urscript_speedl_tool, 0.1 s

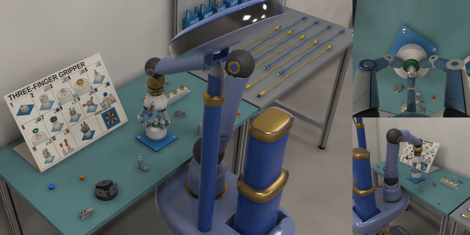R -67 1098 1396, 0 100 -1, -73 1 68, 37, tips 0 -27 133, 23 13 133, -23 13 132. Base. Camera 1170, 1 61 80, 100 -1 0

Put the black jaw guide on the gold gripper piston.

speedl(in_tool([0.001, 0.000, -0.059, 0.00, 0.00, 0.00]), a=5)
rq_move(187)
set_thumb([0.000, 0.000, 0.000])
set_index([0.000, 0.000, 0.000])
set_middle([0.000, 0.000, 0.000])
set_base([0.000, 0.000, 0.00])
